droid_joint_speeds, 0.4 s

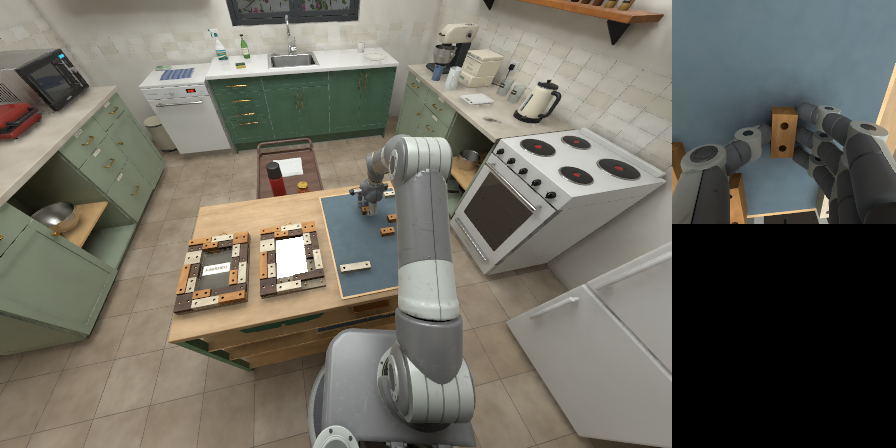R joints -2 52 1 79 -12 49 -24, 744 40 40, 12 3 -99, 97 23 12, 25, tips 0 -26 176, 30 23 178, 0 22 178, -30 22 178. Torso joints 832. Base. Camera 16 160 815, 63 3 -78, 4 -100 0

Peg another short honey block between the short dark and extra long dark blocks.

[-0.04, -0.12, -0.05, 0.03, 0.00, 0.11, 0.10, 0.94, 0.000, 0.007, -0.001, 0.000, -0.008, -0.004, 0.000, -0.004, 0.001, 0.000, -0.007, 0.000, 0.000, 0.000, 0.000, 0.000]
